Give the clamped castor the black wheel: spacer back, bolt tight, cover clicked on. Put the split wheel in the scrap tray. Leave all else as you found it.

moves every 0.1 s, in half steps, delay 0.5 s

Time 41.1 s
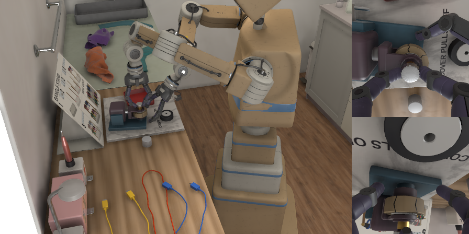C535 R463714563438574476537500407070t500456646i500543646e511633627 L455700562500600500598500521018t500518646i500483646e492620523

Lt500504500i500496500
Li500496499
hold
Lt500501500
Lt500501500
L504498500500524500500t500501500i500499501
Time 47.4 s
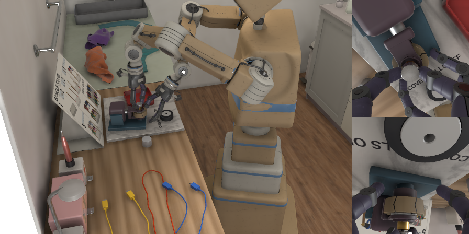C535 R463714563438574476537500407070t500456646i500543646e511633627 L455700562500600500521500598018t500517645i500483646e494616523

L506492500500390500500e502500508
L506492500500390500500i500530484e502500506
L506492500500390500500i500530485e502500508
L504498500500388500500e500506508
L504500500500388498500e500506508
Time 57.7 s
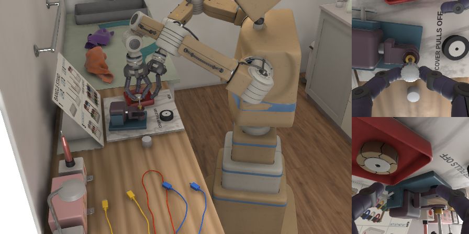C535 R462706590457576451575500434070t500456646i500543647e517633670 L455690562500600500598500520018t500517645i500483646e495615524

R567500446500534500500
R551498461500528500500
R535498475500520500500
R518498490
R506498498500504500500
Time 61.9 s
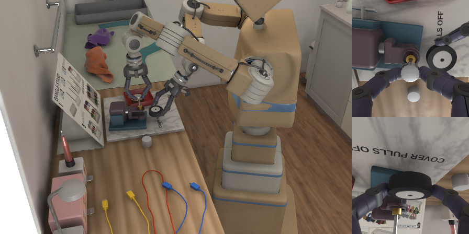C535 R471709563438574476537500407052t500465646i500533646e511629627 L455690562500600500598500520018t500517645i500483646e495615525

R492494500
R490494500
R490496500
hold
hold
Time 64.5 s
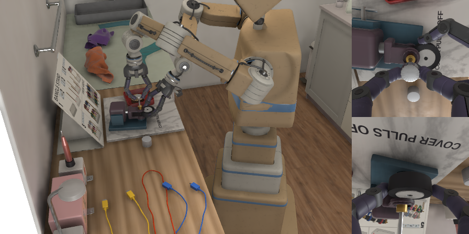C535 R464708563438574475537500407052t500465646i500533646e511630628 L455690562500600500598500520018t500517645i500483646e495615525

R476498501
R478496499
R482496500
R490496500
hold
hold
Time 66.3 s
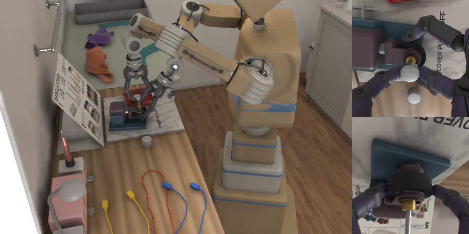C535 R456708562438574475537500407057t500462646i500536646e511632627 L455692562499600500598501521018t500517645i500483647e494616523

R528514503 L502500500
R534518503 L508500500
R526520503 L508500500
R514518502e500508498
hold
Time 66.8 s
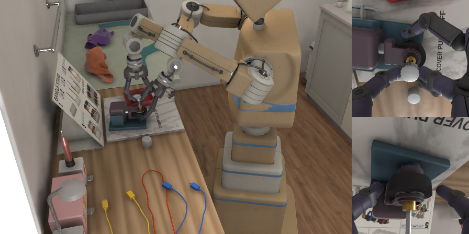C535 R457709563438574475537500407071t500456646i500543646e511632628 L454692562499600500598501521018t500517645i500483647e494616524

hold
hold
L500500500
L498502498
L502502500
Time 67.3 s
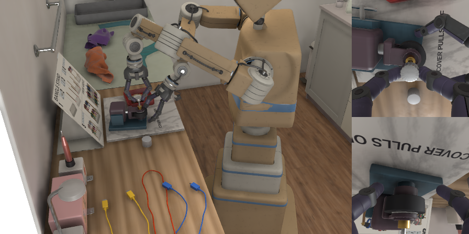C535 R462714563438574475537500407071t500456646i500543647e510634627 L455693562499600500598501521018t500517645i500482647e494616524

L508500500
L512500502t500480491i500531483
L512498502
L506498500
L500498498
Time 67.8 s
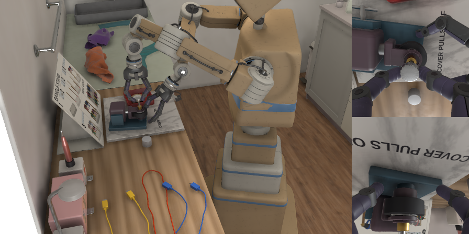C535 R462714563438574475537500407071t500456646i500543647e510634627 L454693562500600500598500521018t500517645i500483647e494617524

L498498498t500478490i500533483
L496498498
L502500500
L506500500
L506500500
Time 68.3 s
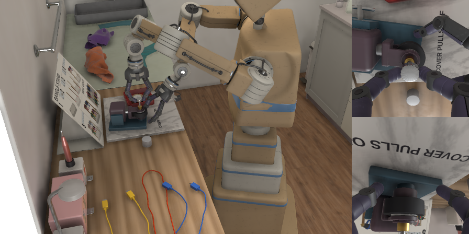C535 R462714563438574475537500407071t500456646i500543647e510634627 L455694562499600500598501521018t500517645i500483646e493616523

L506498500
hold
Lt500479491i500532483
L504498500
L504506500
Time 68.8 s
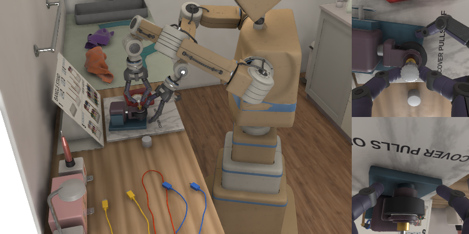C535 R462714563438574475537500407071t500456646i500543647e510634627 L455694562499600500598501521018t500517645i500483646e493617523

L504516500
L504520500
L504518500t500480491i500531484
L504514500
L504510500500508500500
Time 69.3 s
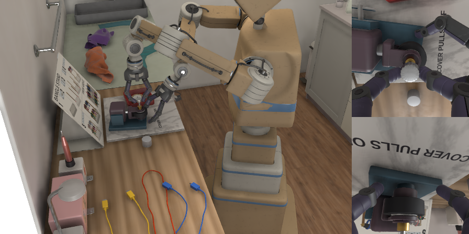C535 R462714563438574475537500407071t500456646i500543647e510634627 L455694562499600500598501521018t500517645i500483646e493617523

L504506500500546500500
L504506500500586500500
L502502500500606500500
L504500500500612500500
L504500500500614500500
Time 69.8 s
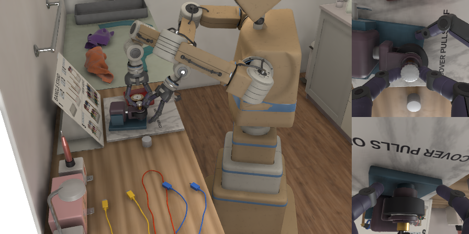C535 R462714563438574475537500407071t500456646i500543647e510634627 L455699562499600500598501521018t500517645i500483646e492620522

L504500500500614500500
L506500500498614500500
L506500500498612500500
L506500500500612500500e502500506
R504498500 L506500498500610500500e498506500
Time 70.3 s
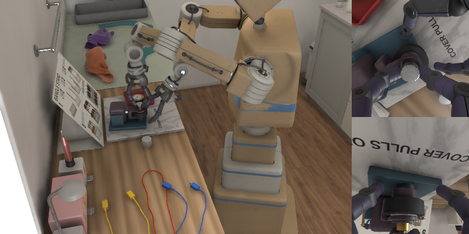C535 R462714563438574475537500407071t500456646i500543647e510634627 L455700562499600500583501444018t500517645i500483646e493616522

L506500498498612500500e498508504
L506500498498614500500e498508506
L506500498498614500500
L504500498498610500500e500506506
L504500498498612500500
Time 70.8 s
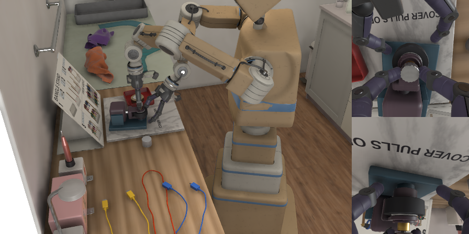C535 R462714563438574475537500407071t500456646i500543647e510634627 L455700562499600501497501400018t500517645i500483646e495614522

L504500498500612500500e496508504
L504500498500614500500e496508502
L502500496500612500500e498506504
L502500498498610502500e498508504
L502500498500610502500
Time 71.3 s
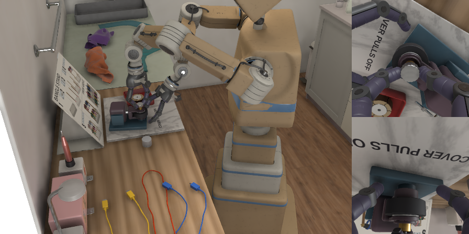C535 R462714563438574475537500407071t500456646i500543647e510634627 L455700562499600500414500449018t500517645i500483646e495613523

L500500498500612500500e498508504
L500498498500612502500
L500498498500612502500e498506504
L500500498500610502500
L500500500500612502500e498506504
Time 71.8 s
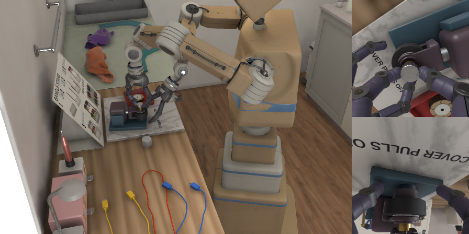C535 R463714563438574475537500407071t500456646i500543647e510634627 L455700562500600500411500546018t500517645i500483646e495614523

L500498500500614502500e496508504
L500500500500612500500e496508504
L500500500500614500500
L502498502500612502500
L502498502500610502500
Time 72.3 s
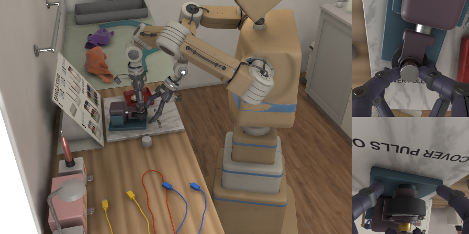C535 R462714563438574475537500407071t500456646i500543647e510634627 L455700562500600500492500600018t500517645i500483646e495613523

L502498502500610500500
L502498502500606500500
L504500502500570500500
L504498502
L504498502500504500500
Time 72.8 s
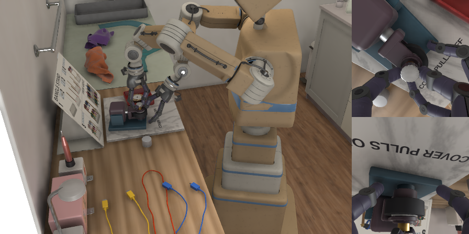C535 R462714563438574475537500407071t500456646i500543647e510634627 L455700562499600500580500560018t500517645i500483646e496611523

hold
Lt500484493i500525489
Lt500495498i500509497
Lt500501500i500499500
Lt500503500i500497500
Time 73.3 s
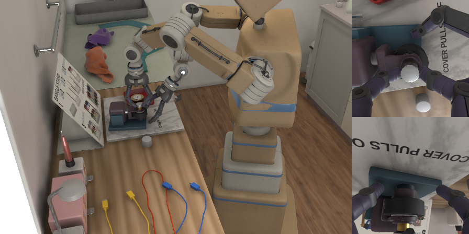C535 R462714563438574475537500407071t500456646i500543647e510634627 L455700562499600500600501504018t500517645i500483646e498608525

Lt500504500i500496500
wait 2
Lt500501500i500499500
L502498500500492500500t500501501i500499500
L502498500500456500500t500502501
L502498500500414500500
L502496500500394500500t500501500
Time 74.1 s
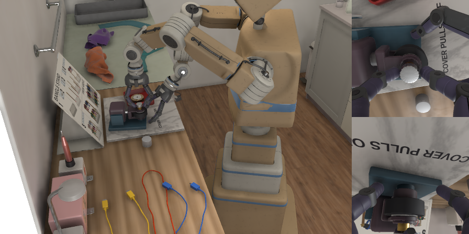C535 R462714563438574475537500407071t500456646i500543647e510634627 L455700562500600500600500504027t500522645i500478647e498608525

L504498500500390500500
L504496500500390500500
L504498500500388500500e484532500
L502498500500388500500
L502498500500390500500
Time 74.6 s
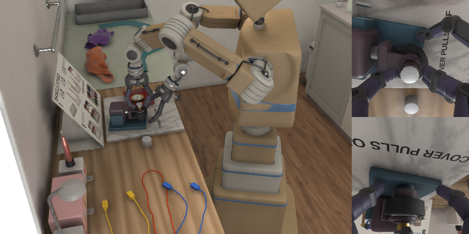C535 R462714563438574475537500407071t500456646i500543647e510634627 L455700562500600500590500544030t500524646i500477647e496611524

L504496500500390500500
L506498500500390500500e494518508
L504498500500390500500e498510508
L504498500500390500500e502502510
L504496500500390500500
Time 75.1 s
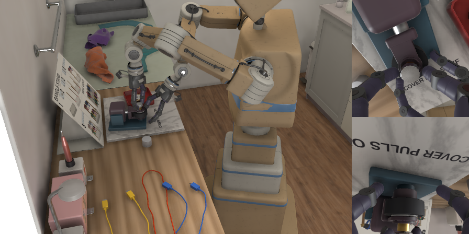C535 R462714563438574475537500407071t500456646i500543647e510634627 L455700562500600501511499599031t500524646i500477647e493617522

L504498500500390500500e500506508
L504498500500390500500e502500508
L504496500500390500500e502500508
L504498500500388500500e500504506
L504498500500386500500e500506506
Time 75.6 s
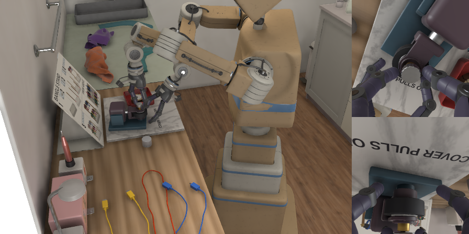C535 R462714563438574475537500407071t500456646i500543647e510634627 L455700562499600500422499562031t500524646i500477647e492619522

L502498500500388500500e502502506
L504498500502388500500
L504496500502390500500e498506504
L504498498500390500500e502500506
L502496500500388500500e504496508
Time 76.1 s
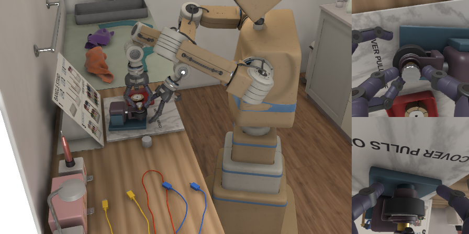C535 R462714563438574475537500407071t500456646i500543647e510634627 L455700562499600500406499467031t500524646i500477647e492618522

L504498500500388500500
L504498500502388500500e498506504
L504498498502388500500e498506504
L504496500500390500500e502500506
L504498500500386500500e502500506
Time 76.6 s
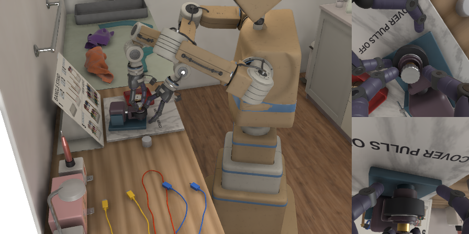C535 R462714563438574475537500407071t500456646i500543647e510634627 L455700562499600500477500403031t500524646i500477647e493618522

L504496500500388500500
L504498500502388500500e496512504
L502498500502390500500
L502496498500396500500
L504498498500434500500
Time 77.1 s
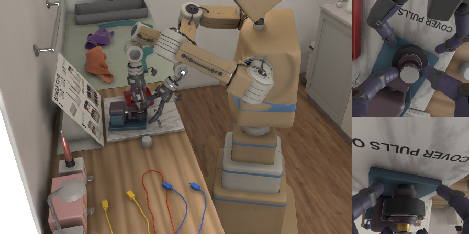C535 R462714563438574475537500407071t500456646i500543647e510634627 L455700562500600500570500429031t500524646i500477647e493618522

L506498500500474500500
hold
hold
Lt500495500i500505500
hold
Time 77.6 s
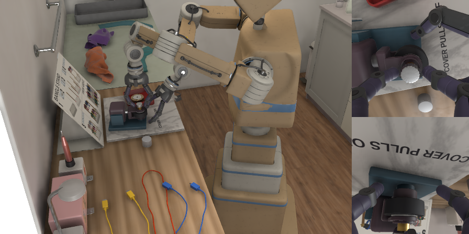C535 R462714563438574475537500407071t500456646i500543647e510634627 L455700562500600500599500516031t500524646i500477647e491621522

Lt500495500i500505500
Lt500499500i500502500
Lt500491496i500515494
Lt500480491i500530485
L504498500500508500500t500473486i500540476
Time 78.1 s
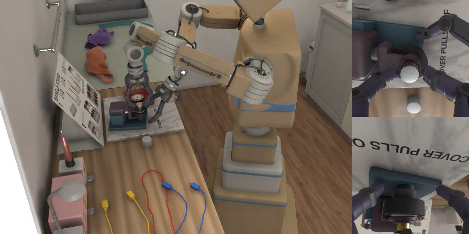C535 R462714563438574475537500407071t500456646i500543647e510634627 L455700562500600500598500521025t500521646i500480647e491621522

L504498500500544500500t500473486i500540476
L504496500500586500500t500472485i500541475e508484506
L504496500500606502500
L504496500500612502500
L504496500498610500500
L504496500498610500500
L504496500500612500500
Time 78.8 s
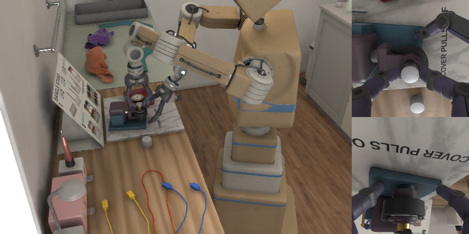C535 R462714563438574475537500407071t500456646i500543647e510634627 L455700562500600500600500500018t500517645i500483646e492620522

L504496500500612500500
L506498500500612500500e504496508
L506496500500614500500e500502506
L504496500500612500500e498506504
L504498500500612502500e498506506
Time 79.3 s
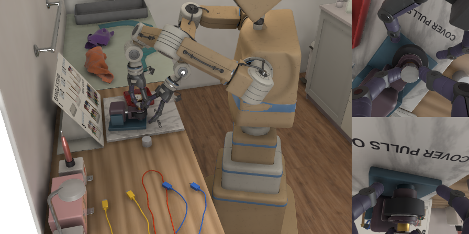C535 R462714563438574475537500407071t500456646i500543647e510634627 L455700562499600500554500416018t500517645i500483646e494615522

L504496500500608502500e498506506
L504496500498612500500e500506508
L504498500498612500500
L504496500500612500500e500504506
L504496500500610502500e498506502
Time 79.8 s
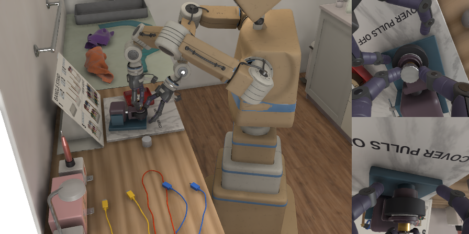C535 R462714563438574475537500407071t500456646i500543647e510634627 L455700562500600501457500410018t500517645i500483646e495614522

L504498498500612502500e498506502
L504496498500612502500e498506504
L504496498500610500500
L504498500500610500500e498506506
L504498500498610502500
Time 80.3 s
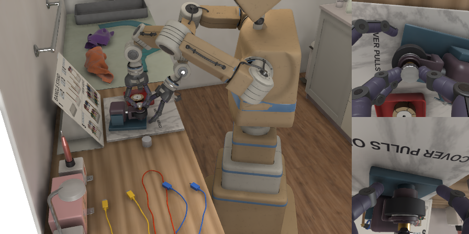C535 R462714563438574475537500407071t500456646i500543647e510634627 L455700562500600500401500488018t500517645i500483646e495614523

L502498500500612502500e498506506
L502496500500612500500e496510504
L502496500500612500500e496510504
L502498500500612502500e500502504
L502496500500612502500e500504504
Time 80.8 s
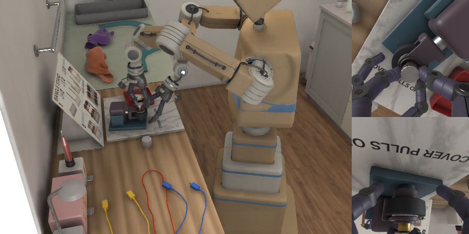C535 R462714563438574475537500407071t500456646i500543647e510634627 L455700562500600500437500577018t500517645i500483646e495613523

L502496500500614500500
L502498500500610500500
L502498500500612500500
L502498500500610500500
L502496500500604500500
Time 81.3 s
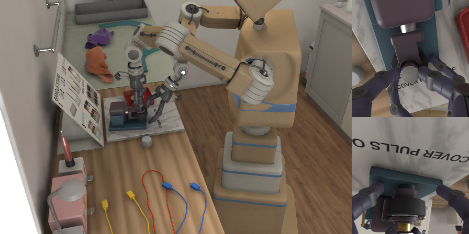C535 R462714563438574475537500407071t500456646i500543647e510634627 L455700562499600500532500595018t500517645i500483646e495614523

L502496500500568502500
hold
L502498502500504500500
hold
hold
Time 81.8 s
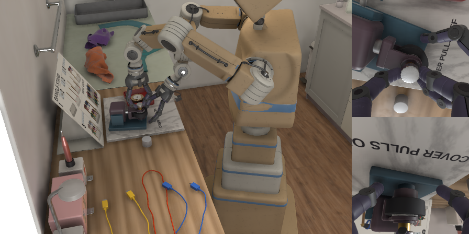C535 R462714563438574475537500407071t500456646i500543647e510634627 L455700562500600500597500524018t500517645i500483646e498609524

Lt500479490i500532484
Lt500493497i500512496
Lt500501500i500499500
Lt500503500i500497500
Lt500503500i500496500
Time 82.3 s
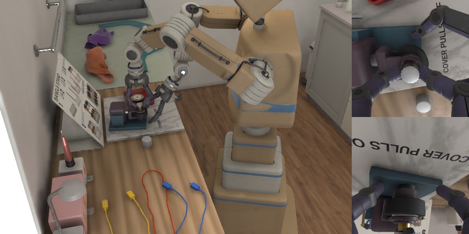C535 R462714563438574475537500407071t500456646i500543647e510634627 L455700562500600500600500504019t500518645i500483646e498609525

Li500498500
hold
Lt500501500i500498500
L504496500500492500500t500502500
L504496500500454500500t500502501
L502498500500412500500
L502498500500390500500
L504498500500384500500i500499500
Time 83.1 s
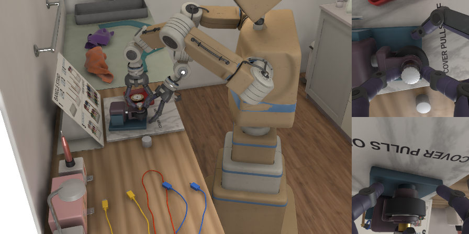C535 R462714563438574475537500407071t500456646i500543647e510634627 L455700562500600500600500504026t500522645i500479646e498609525

L504496500500384500500
L504498500500384500500
L502498500500386500500
L502498498500388500500
L504498500500384500500
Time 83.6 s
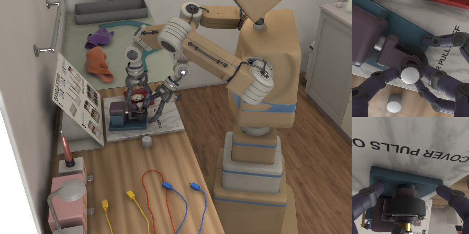C535 R462714563438574475537500407071t500456646i500543647e510634627 L455700562500600500571500570030t500524646i500477646e496612523

L504496500500384500500
L504496500500386500500e498508508
L504498500500386500500e500504508
L504498500500386500500e502500508
L504500500500384500500e502502508
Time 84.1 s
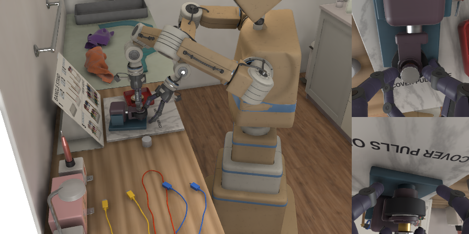C535 R462714563438574475537500407071t500456646i500543647e510634627 L455700562500600501475499597031t500524646i500476646e493618522

L504496500500386500500
L504496500500386500500e500506506
L504498498500382500500e500502506
L504498500500386500500e500504506
L504498500502386500500e500502506
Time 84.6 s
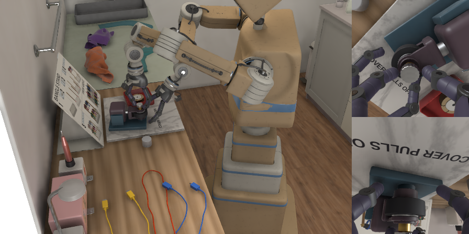C535 R462714563438574475537500407071t500456646i500543647e510634627 L455700562499600500404499527031t500524646i500476646e492618522

L504498500502386500500e500502506
L504496500500386500500e500504506
L504498500500392500500e500506506
L504498500500432500500
hold
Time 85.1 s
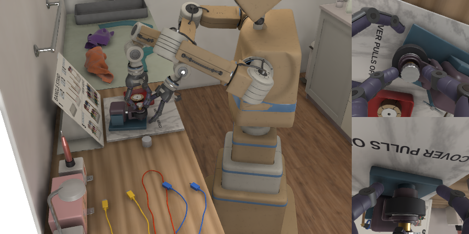C535 R462714563438574475537500407071t500456646i500543647e510634627 L455700562499600500428500431031t500524646i500476646e492618522

L502498500500496500500
hold
L504498500
hold
L504496498
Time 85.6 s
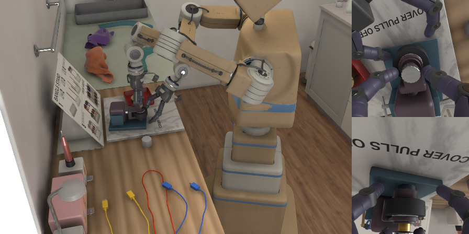C535 R462714563438574475537500407071t500456646i500543647e510634627 L455700562499600500492500400031t500524646i500476646e492619522

Lt500495500i500504500
hold
Lt500495500
Lt500495500i500504500
Lt500500499i500504501
Lt500494498i500508498
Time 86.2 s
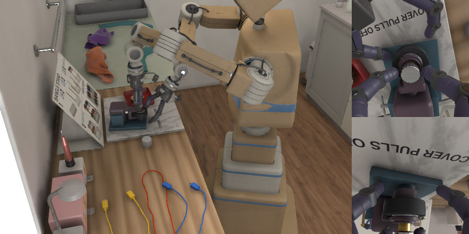C535 R462714563438574475537500407071t500456646i500543647e510634627 L455700562499600500492500400029t500523646i500477646e492619522

Lt500481491i500527487
Lt500469483i500541474
L504496500500506500500t500466481i500544470
L504496500500540500500t500466481i500544470
L504496500500578500500i500545470
L504496502500598500500i500545469
L504496502500602500500
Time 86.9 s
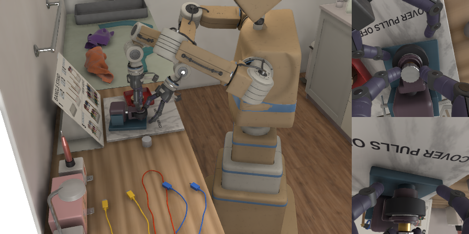C535 R462714563438574475537500407071t500456646i500543647e510634627 L455700562500600500492500400019t500518645i500482646e492619522

L504496500500602500500
L504496500500600500500
L504496500500600500500e502498506
L504496500500602500500
L504496500500602502500e500502504
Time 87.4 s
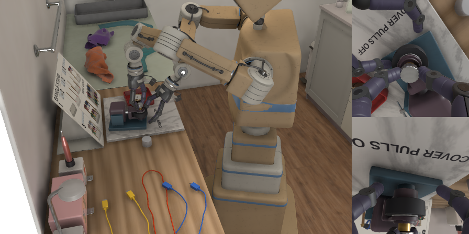C535 R462714563438574475537500407071t500456646i500543647e510634627 L455700562500600500440500420017t500516645i500482646e494616522

L504496500500602502500e500504502
L504496500500600500500e498508502
L504496498500600500500e498506504
R502502500 L504496498500602500500e498506504
R502506500 L504496498500602502500
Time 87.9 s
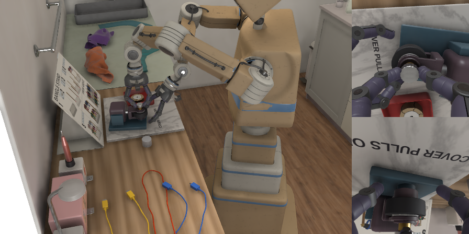C535 R462714563438574475537500407071t500456646i500543647e510634627 L455700562500600500400500499017t500516645i500482646e495613523

R502508500 L504496500500600502500e500504504
R502508500 L504496500500592500500
R502508500 L502496498500560500500e496510504
L502496498500524500500
Rt500500501
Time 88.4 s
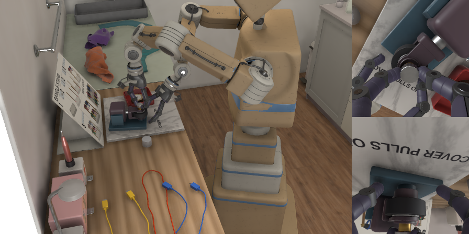C535 R462715563438574475537500407071t500456646i500543647e510635627 L455700562500600500438500579017t500516645i500482646e495613523

hold
L502496500500504500500
L502496500500534500500
L502496498500562502500e502498502
L502496498500550502500
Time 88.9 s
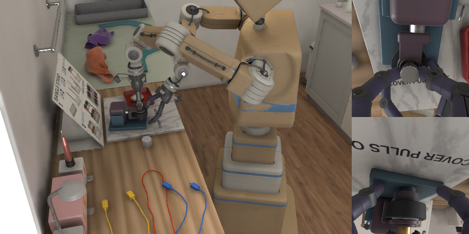C535 R462715563437574476536502407070t500456645i500543647e510635626 L455700562500600500488500599017t500516645i500483646e494614523

L502496498500520500500
hold
hold
Rt500499501 L502496500500522500500e496508502
L502496500500540500500
